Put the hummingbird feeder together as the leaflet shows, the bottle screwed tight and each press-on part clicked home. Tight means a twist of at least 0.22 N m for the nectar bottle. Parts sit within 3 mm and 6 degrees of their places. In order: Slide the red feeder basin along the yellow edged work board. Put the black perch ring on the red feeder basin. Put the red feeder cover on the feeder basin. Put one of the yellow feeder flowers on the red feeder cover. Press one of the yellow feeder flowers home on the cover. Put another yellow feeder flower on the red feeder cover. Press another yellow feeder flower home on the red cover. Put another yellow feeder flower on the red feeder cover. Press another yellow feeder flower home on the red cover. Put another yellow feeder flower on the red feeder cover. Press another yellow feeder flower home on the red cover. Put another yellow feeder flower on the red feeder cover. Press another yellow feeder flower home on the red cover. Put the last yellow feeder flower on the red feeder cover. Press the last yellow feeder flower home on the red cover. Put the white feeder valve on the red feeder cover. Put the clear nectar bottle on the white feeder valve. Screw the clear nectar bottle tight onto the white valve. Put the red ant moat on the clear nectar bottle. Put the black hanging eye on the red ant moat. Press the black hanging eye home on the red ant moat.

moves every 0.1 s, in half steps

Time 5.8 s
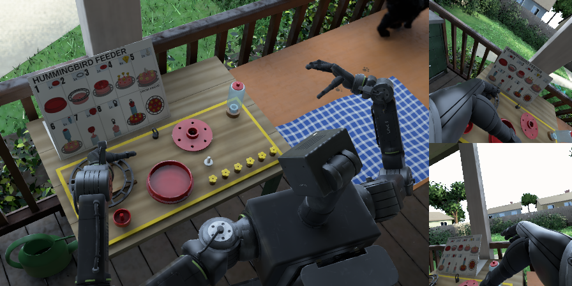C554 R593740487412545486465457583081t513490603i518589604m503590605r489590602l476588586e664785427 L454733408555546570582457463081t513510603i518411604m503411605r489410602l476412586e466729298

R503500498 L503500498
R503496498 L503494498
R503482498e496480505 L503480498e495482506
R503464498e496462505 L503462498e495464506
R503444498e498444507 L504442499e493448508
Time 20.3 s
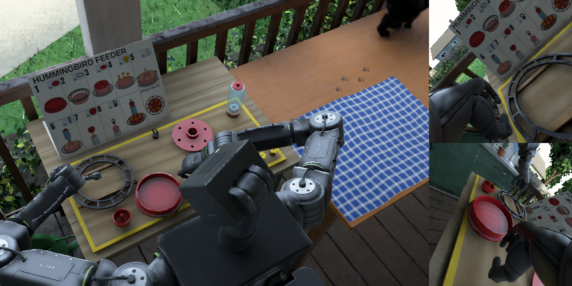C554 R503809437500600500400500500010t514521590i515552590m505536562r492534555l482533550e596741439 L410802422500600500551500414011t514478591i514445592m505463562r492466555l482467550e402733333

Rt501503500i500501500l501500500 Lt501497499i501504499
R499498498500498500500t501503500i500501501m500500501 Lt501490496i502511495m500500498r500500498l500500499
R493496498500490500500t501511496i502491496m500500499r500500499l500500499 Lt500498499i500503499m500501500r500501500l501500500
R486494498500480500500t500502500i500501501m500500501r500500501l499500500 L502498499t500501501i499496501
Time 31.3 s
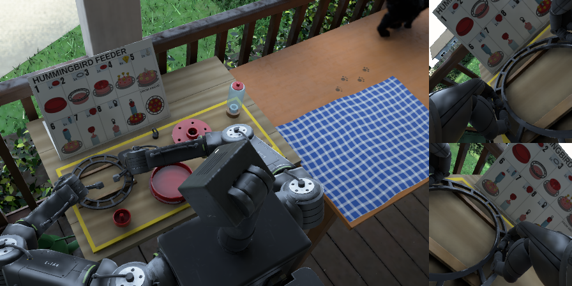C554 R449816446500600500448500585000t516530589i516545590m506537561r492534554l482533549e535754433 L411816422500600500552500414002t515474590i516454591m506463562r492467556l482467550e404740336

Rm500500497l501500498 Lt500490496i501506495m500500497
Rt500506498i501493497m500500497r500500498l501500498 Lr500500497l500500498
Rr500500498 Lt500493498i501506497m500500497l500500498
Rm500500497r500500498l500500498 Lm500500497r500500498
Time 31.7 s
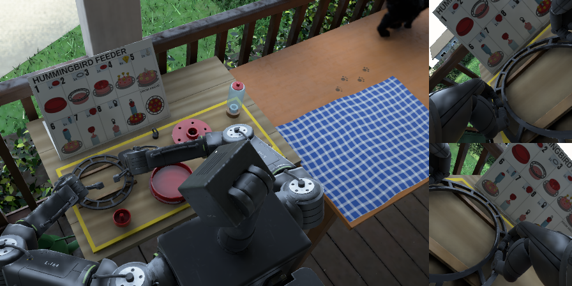C554 R449816446500600500448500585000t516530589i516545591m506537557r492534552l483533547e536754433 L411816422500600500551500414000t516470589i516455590m506463558r492467553l482467547e404740336

Rt500507498r500500498l500500498 Li501507497r500500498l501500498
Rt500507497m500500497r500500498 Lm500500497r500500498
L502500499
Rm500500498r499501498l500501498 Lt500493497m500500498r500500498l500500498
Lm500500498r500500498
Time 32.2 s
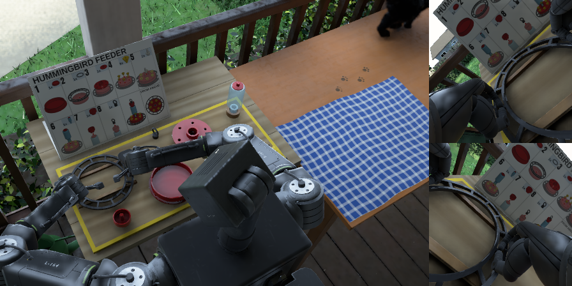C554 R449816446499600500448500585000t515530589i516545591m506537554r492534549l482533544e536754433 L411815422500600500551500414000t516470590i516455591m506463555r492467550l483467545e404740336

hold
Rm500501499r500501499l500501499
Lm500499499r500499499l500499499
hold
L502500499
R503496500 L502494499
R503486500 L502484499r499499499l500499499
R503470500e501480509 L502468499t500495497i501506496
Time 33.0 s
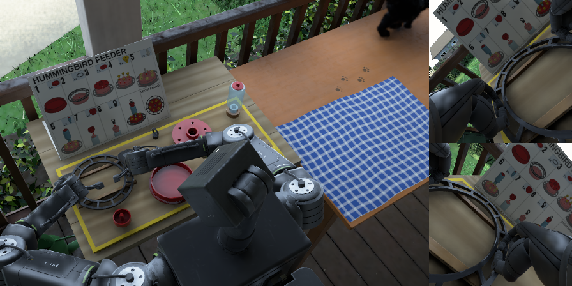C554 R449816446500600500448500585000t515530589i516545591m506538553r492535548l482535543e536754433 L411815422500600500551500414000t516469590i516455591m506462553r492466548l482466543e404740335

R507452500t500506498r500501499 L504452499t500497499i501504498
R524444499t500503499i501495498 L522444499t500498499i501503498r500499500
R547446500i501496498r500501500 L544446500m500500501l500500501
R578460505m500500501l500500501 L578460502t499496499r500499501e504488522
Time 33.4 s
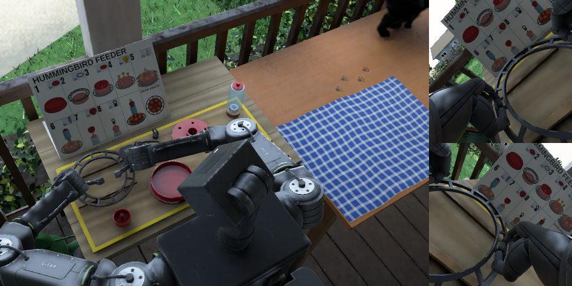C554 R450809446499600500448499585000t515530590i516545591m506538553r492536547l482535543e539750436 L412809422500600500551500414000t516470590i516455591m506462553r492465547l482465543e403736334

R604478506t500505498i501496498e590476538 L605476505i500503499
R624492506i501495497e603468539 L622490505i500504498
R631498506t500506497i501494497m500500499e611468533 L630496504t500495498
R634498504t500507496i501493496l500500499e618472525 L631498503t501494497i501506497r500500499
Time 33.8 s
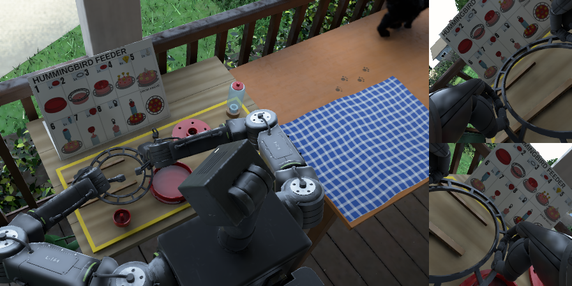C554 R468805447499600501448499585000t515530590i517544591m506538554r492536548l482535544e554746442 L429805423500600500551500414000t515470591i516455591m506462554r492464548l482465544e405737340

R634500504t500508496 L632498505t501493496m500500499l500500499
R634500504i500493495r500500499 L632498505t501492496i501507496r500499499e540522575
R634500504 L634498504t501491495e545504586
R631500503 L630498504i502508495e553484595
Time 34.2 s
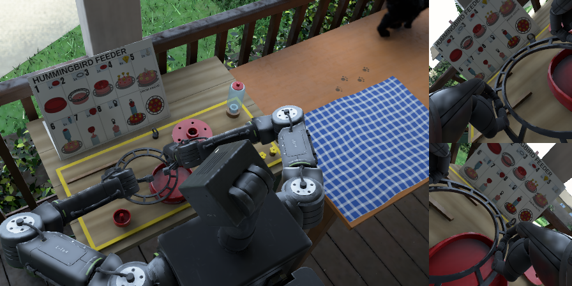C554 R488805448499600501448499585000t515530590i516544591m506538553r492536547l482535543e573743444 L449805424500600500552500414000t515470591i516455591m506462553r492464547l481465543e410740351

R624502503 L621500503e556470597
R600512501 L597510501e554470584
R572520500 L570518501e546476566
R542518499t501507496i501494496 L539518499e530484540
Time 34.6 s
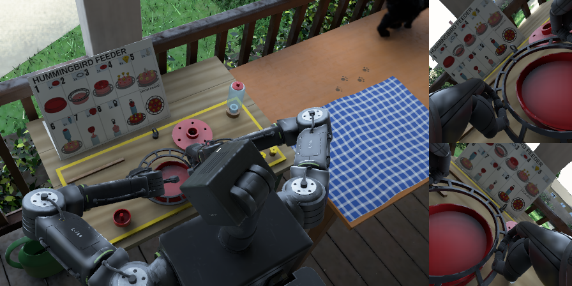C554 R504807448499600500448499585000t515530590i516544591m506538553r492536547l482535542e589741441 L466806425500600500552500414000t515470591i516455591m506462553r492464547l481465543e418736365

Rt501504498i501496498
Rt501503498i500497499m500500501r500500501l500500501
R503502498 Lt501494496i501505497
Rl501500501 Lt501496497i501503498
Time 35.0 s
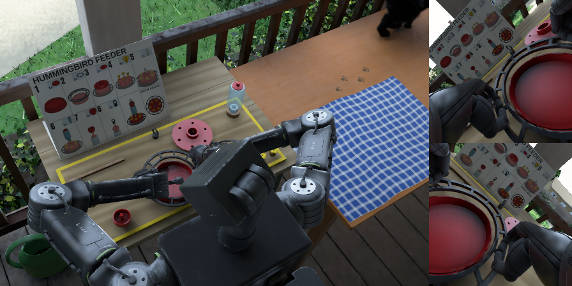C554 R507808448499600500448500585000t515530591i516544592m506538553r492536548l481535543e591741441 L468808425500600500551500414000t515470591i516455591m506462553r492464547l481465543e420735367

Rt501505498i501496498m500500501l501500501 L500498497m500500501r500501500l501500501
Lt501496498r500501501
hold
hold
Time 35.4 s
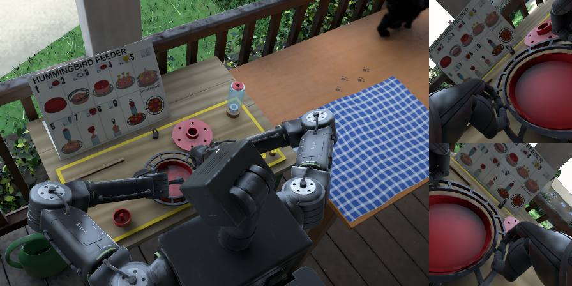C554 R507809449500600500448500585000t516530591i516544592m506538554r492536548l482535544e591741440 L468808425500600500551500414000t515470590i516455591m506462554r492465548l482465544e420735367

R498498497
hold
hold
hold
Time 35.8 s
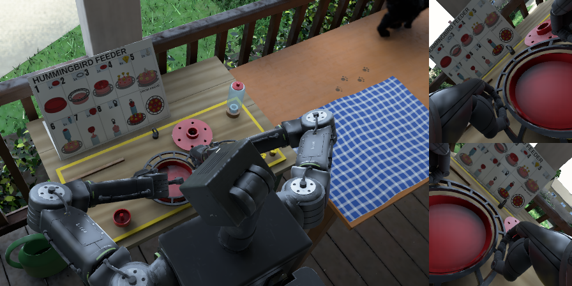C554 R507809448500600500448500585000t516530591i516544592m506538554r492536548l482535544e591741441 L468808425500600500551500414000t515470590i516455591m506462554r492465548l482465544e420735367

R499504498500500497500 L500506500500500497500
R499508498499500496500 L498514501e502498503
R499512498t500505497r500500501 L498520501499500496500e505494506
R499516498500500497500t500505498 L500520500500500497500e507490510
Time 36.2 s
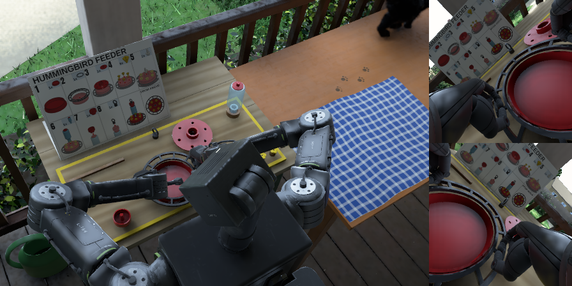C554 R507810449501600500448501585000t516530591i516544592m506538554r492536548l482535544e590742441 L468810425502600500551499414000t515470590i516455591m506462554r492465548l482465544e421735367

R499520498 L499520498e509500509
R499522498 L500522497e508504507
R500524497 L500524497
R500524497 L500524497
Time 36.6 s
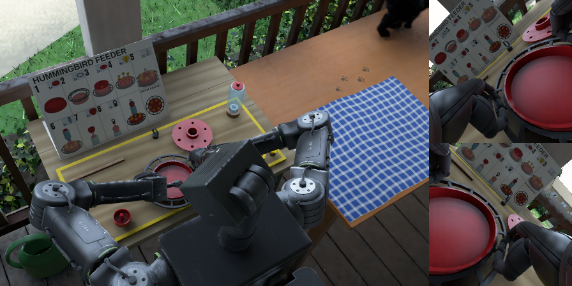C554 R507814449502600500448501585000t516530591i516544592m506538554r492536549l482535544e589743441 L468814425502600500551499414000t515470590i516455591m506462554r492465548l482465544e422735368

R500518497 L500518497
hold
hold
hold
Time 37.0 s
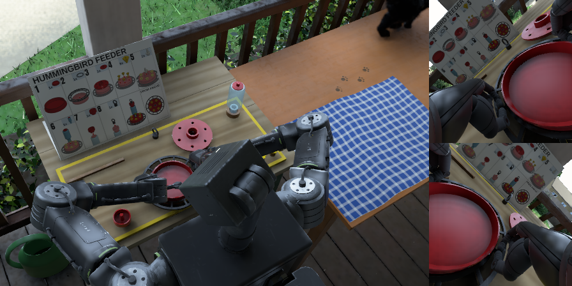C554 R507815449502600500448501585000t516530591i516544592m506538554r492536549l482535544e589744440 L468815425502600500551499414000t515470590i516455591m506462554r492465548l482465544e422736369

hold
R499500498t500503498i500497498 L499502498t501497498i500502499m500500501
R499502498t500501499i500499499 Lt500499500i500501500m500500501
Rt500499500i500501500 L499502498t500501500i500499500m500500499
Rt500499500i500502500 Lt500502500i500498500m500500499
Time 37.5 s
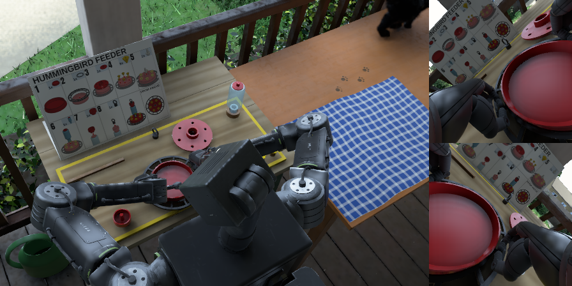C554 R507816449502600500448501585000t515530591i516545592m506538554r492536549l482535544e588745440 L468816425502600500551499414000t515470590i516455592m506462554r492465548l482465544e422737369

R502500499t500497500i500503500 Lt500503500i500497500
R502496499t500494500i499508500m500499503r500500502l500500501 L500498497t499506500i499492500m500501503r500500502l500501502
R502482499t499494500i499508500m500500505l500500503 L500482497m500500505r500500503l500501503
R500462497t499497500r500498503 L500462497t499503500r500501503l500500503
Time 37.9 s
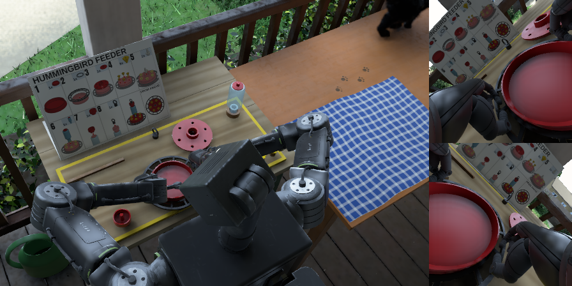C554 R507815449502600500448501585008t515524591i515553592m506537558r492536551l482535546e589744440 L468815425502600500551499414008t515475590i516448591m506463557r492465550l482466546e422736369

R500446497m499500505r500498504l500500503 L499446498i499497500m499500505l500501504
R499436496r500499502l500498503 L502436499m499501504r500500502e489456498
R500436497r500500502 L502436499r500500502e496448505
R499442498m500500501r500500502l500499502 L500442497e499436508
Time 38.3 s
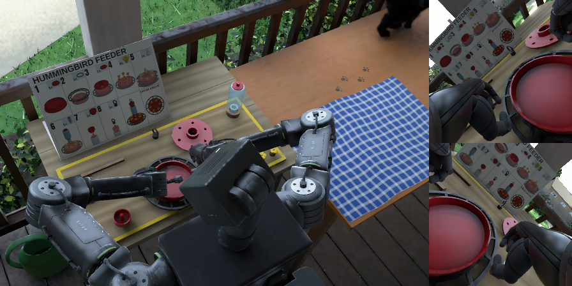C554 R507806449501600500448501585009t514524591i515554592m505537561r492534554l482533549e590741441 L468806425502600500552499414008t514476590i515445591m505464561r492465553l482467549e421731368

R499458498m500500501 L500458497m500500501r500500502e500448507
Ll501500501
hold
Lr500501501
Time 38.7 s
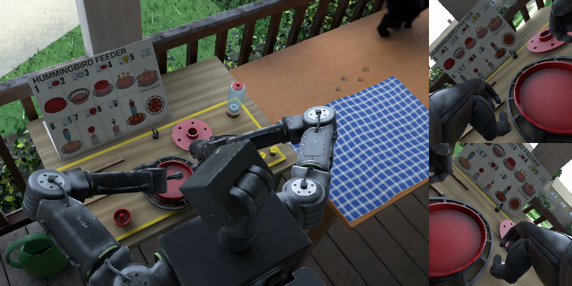C554 R507802449501600500448501585009t514524591i515554592m505537562r492534555l482533550e591739441 L468802425502600500551499414009t514476590i515445591m505464562r492465555l482467550e421724369

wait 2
Lt500500501i500499502m500500501
Lt501506507i499492509m500499510
Lt500518513i499480513m499491527
Lt501529512i502471510m499467539
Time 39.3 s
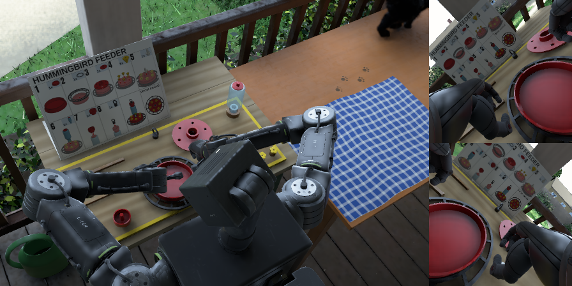C554 R507802449502600500448501585009t514524591i515554592m505537562r492534555l482533550e591739441 L468802425502600500551499414019t515482597i514437600m505463573r492466555l482467550e421724369

Lt499527506i504476504m500450532
Lt498518501i505488501m501460517
Li504494499m502476502
Lt499504500m501490500
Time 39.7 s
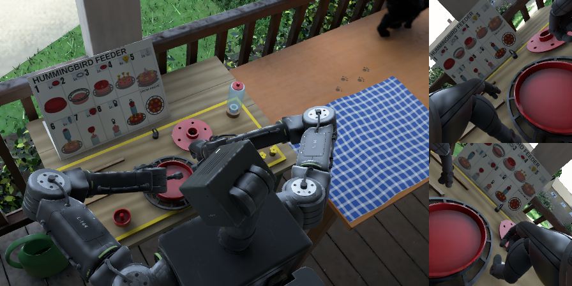C554 R507802449502600500448501585009t514524591i515554592m505537562r492534555l482533550e591739441 L468802425502600500551499414081t513509604i519412605m505416605r492466555l482467550e421724369

hold
hold
Rt500497504i499505505m500500505 Lm500499500
Rt500487511i499515512m499504520
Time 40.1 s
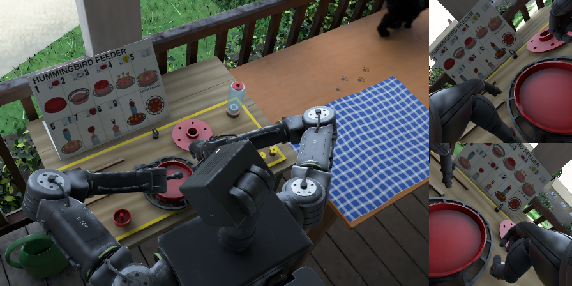C554 R507802449502600500448501585011t514523593i514557595m505537565r492534555l482533550e591739441 L468802425502600500551499414081t513510603i519414605m505411605r492466555l482467550e421724369

Rt500475514i502527513m499525538
Rt499472509i503527507m500545537
Rt499478503i504518501m501545523
Rt499488499i504508499m501532507
